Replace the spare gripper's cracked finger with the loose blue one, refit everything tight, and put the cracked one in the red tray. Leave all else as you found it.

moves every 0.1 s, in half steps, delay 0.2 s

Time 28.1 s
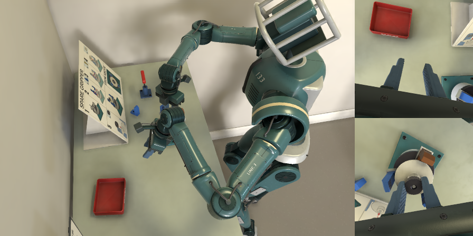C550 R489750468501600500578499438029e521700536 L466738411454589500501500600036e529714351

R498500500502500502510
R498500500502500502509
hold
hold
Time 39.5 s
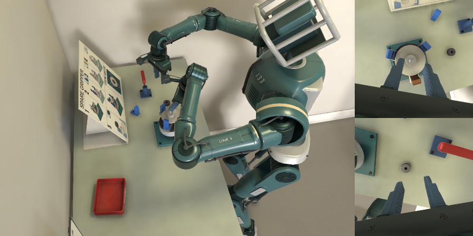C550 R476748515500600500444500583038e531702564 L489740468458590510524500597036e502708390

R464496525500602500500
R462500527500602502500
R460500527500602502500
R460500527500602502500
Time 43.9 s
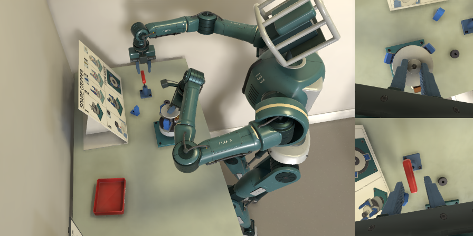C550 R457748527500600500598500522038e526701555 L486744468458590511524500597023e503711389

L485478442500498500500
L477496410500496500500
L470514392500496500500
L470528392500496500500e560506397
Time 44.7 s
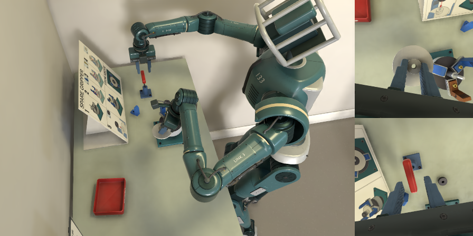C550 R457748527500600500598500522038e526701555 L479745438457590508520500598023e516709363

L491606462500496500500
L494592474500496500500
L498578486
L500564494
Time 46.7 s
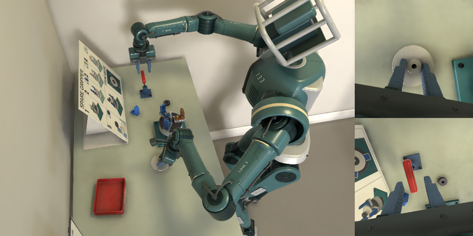C550 R457748527500600500598500522038e526701555 L476782428457590507517500599033e527722355

L498500500
hold
L500500500
hold
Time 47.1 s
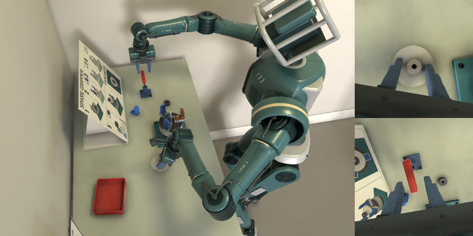C550 R457748527500600500598500522038e526701555 L476782428457590507517500599042e527722355

hold
R498510500500500498500 L500492500
R494522500500502496500 L502482500
R492540500500502496500 L500464500
R492552500500502496500 L500450498
R496562500 L496432492500498500500
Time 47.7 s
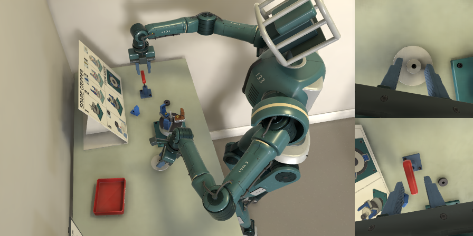C550 R456751527501600500598499521038e526702553 L476780428457590507516500599042e527721355

R500562500 L490420484500494502500
R502550500 L482406468500490502500
R502532500500500500462 L473398454500486502500
R500516500 L467396444500484502500
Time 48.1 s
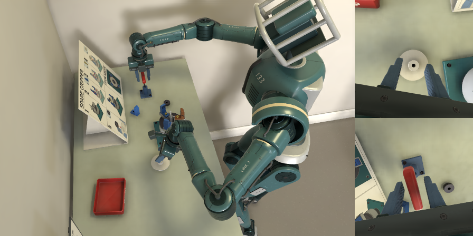C550 R456763527503600500598497520038e525707551 L475767426457590506515500599042e527716353

R500506500 L467402444500486502500e514458482
L473424454500488502500
L482448468500492500500
L490476484500496500500
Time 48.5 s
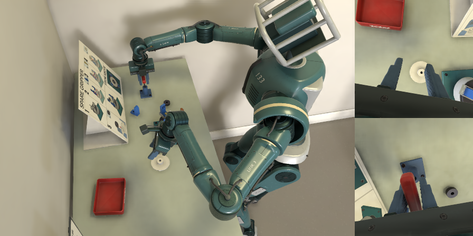C550 R456767527503600500598497520017e525709551 L469745415455589502504500600042e530708349

hold
hold
hold
hold
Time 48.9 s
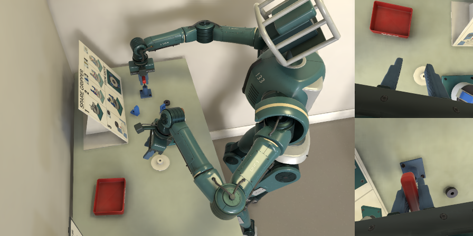C550 R456767527503600500598497520015e525709551 L467738411454589501500500600042e531706349

R500490500
R500476500
R500456500
R500444500
R500438498
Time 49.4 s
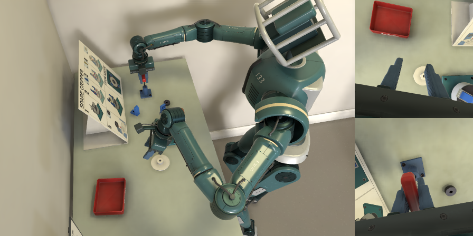C550 R456764527503600500598497520015e525708551 L467739411454589501500500600042e531706349

R502440498
R508442488
R516442476
R533442451
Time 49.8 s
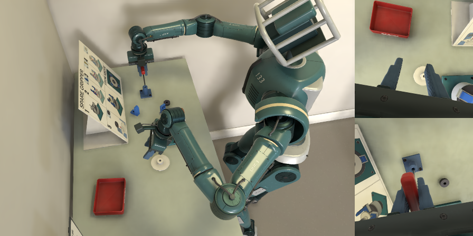C550 R456751527503600500598497520015e525703551 L467739411454589501500500600042e531706349

R547444431500502500500
R557446417500502502500
R561444411
R563444409e502460492
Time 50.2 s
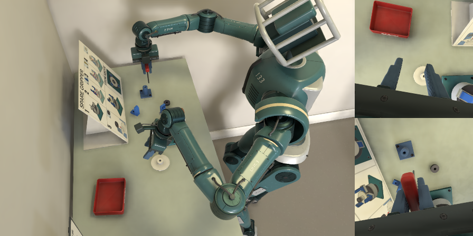C550 R464739516502600500598498519015e526698553 L467739411454589501500500600042e531706349

R561446409498502500500e500444482
R563454407e500446476
R567466405500502500500
R568476399e493468460 L500498500
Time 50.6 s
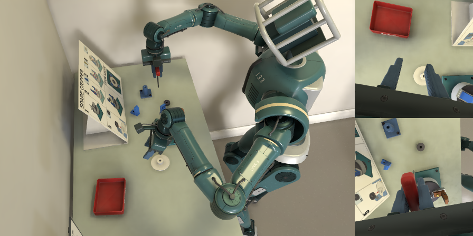C550 R477728497501600500598499519015e526690552 L467739411454589500500500600042e531705349

R567486401e495464456
R557498415500500502500e495472458
R547512431e495490466
R527530460
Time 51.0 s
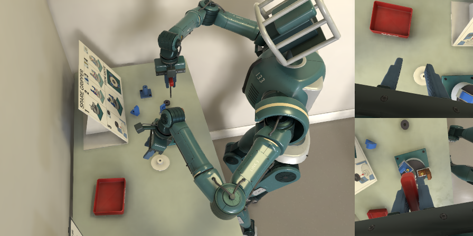C550 R491723477501600501598499518015e525682544 L467738411454589501500500600042e531705349

R512544482
R502552496
R500552500
R500542502
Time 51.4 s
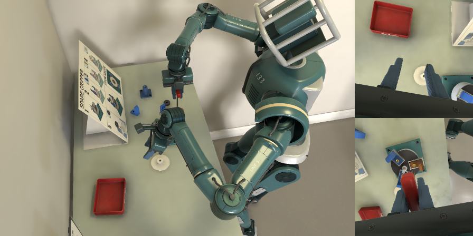C550 R496730469500600500598500518015e524682539 L467738411454589501500500600042e531706349

R500528500
R500514500
hold
hold
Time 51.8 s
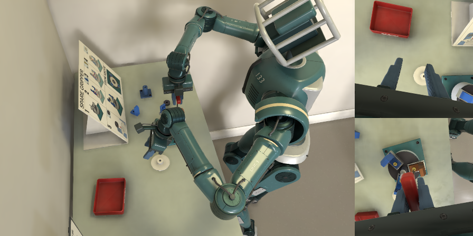C550 R496738469500600500598500518015e523686539 L467738411454589501500500600042e531706349

hold
R500502500500506500500
R500506500500514500500
R500512500498520500500
R500516500498522500500
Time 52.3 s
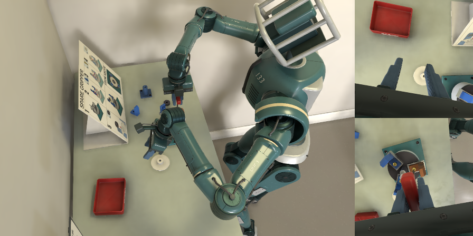C550 R496738469500600500599500517015e523687539 L467738411454589501500500600042e531706349

R500516502500516500500
R500514500500510500500
R500510500
R500506500500496500500
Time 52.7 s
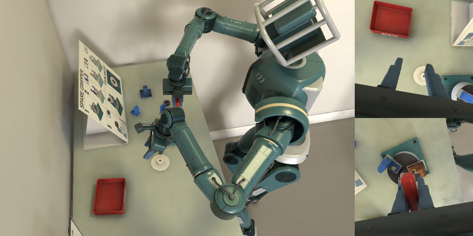C550 R496741470500600500600500503015e523688540 L467739411454589501500500600042e531706349

R500508500500470500500
R500508500500442500500
R500506500500426500500
R500502500500424500500
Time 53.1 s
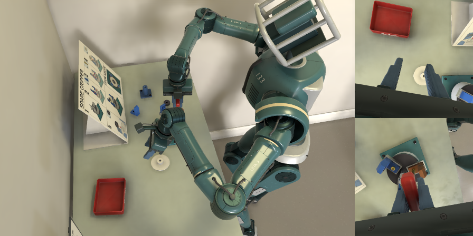C550 R496742469500600499600500509015e523689540 L467738411454589501500500600042e531706349

R500502500500424500500
R500504500500424500500
R500504500500422500500
R500504500500428500500
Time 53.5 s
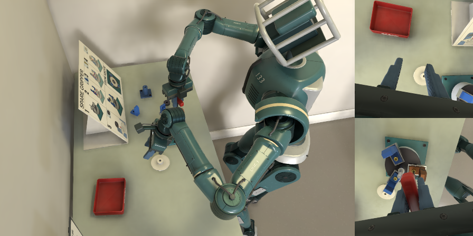C550 R496743470500600499581500558015e522690540 L467739411454589501500500600042e531706349

R500504500500454500500
R500504500500482500500
hold
hold
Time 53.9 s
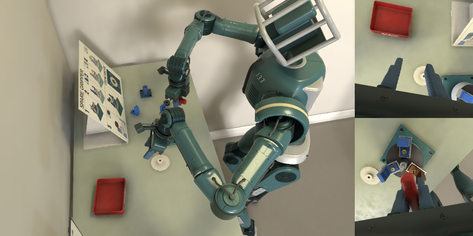C550 R496743470500600499546501589015e522691540 L467738411454589501500500600042e531706349

R500504500500454498500
R500504500500406498500
R500504500502386500500
R500504500502384500500
